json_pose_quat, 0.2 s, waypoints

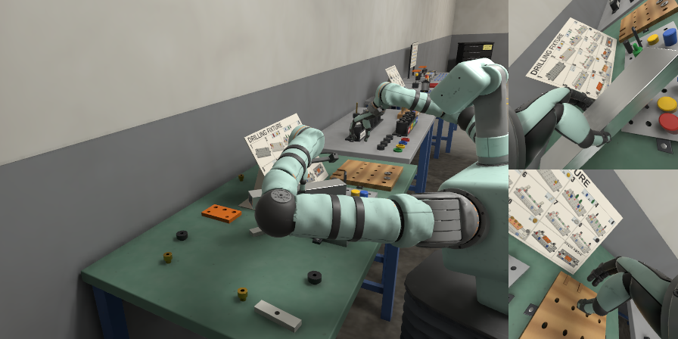R 619 -299 193, -1 0 -100, 100 8 -1, 34, tips 13 16 104, 20 63 106, 6 63 105. L 509 175 151, -1 0 -100, -89 46 1, 43, tips 13 -12 105, 19 -68 105, 4 -68 105. Base. Camera -171 914 589, 72 -61 -34, -66 -75 -4
{"right": {"position": [0.619, -0.299, 0.193], "rotation": [0.002, -0.677, -0.736, 0.001], "gripper": 0.034, "thumb": [0.013, 0.016, 0.104], "index": [0.020, 0.063, 0.106], "middle": [0.006, 0.063, 0.105]}, "left": {"position": [0.509, 0.175, 0.151], "rotation": [0.002, 0.521, -0.854, -0.002], "gripper": 0.043, "thumb": [0.013, -0.012, 0.105], "index": [0.019, -0.068, 0.105], "middle": [0.004, -0.068, 0.105]}, "base": [0.000, 0.000, 0.000]}

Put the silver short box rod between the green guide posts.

{"right": {"position": [0.618, -0.299, 0.193], "thumb": [0.012, 0.016, 0.104], "index": [0.020, 0.062, 0.106], "middle": [0.006, 0.062, 0.105]}, "left": {"position": [0.504, 0.129, 0.154], "rotation": [0.001, 0.581, -0.814, 0.002], "gripper": 0.029, "thumb": [0.017, -0.052, 0.090], "index": [0.018, -0.046, 0.100], "middle": [0.004, -0.047, 0.098]}}
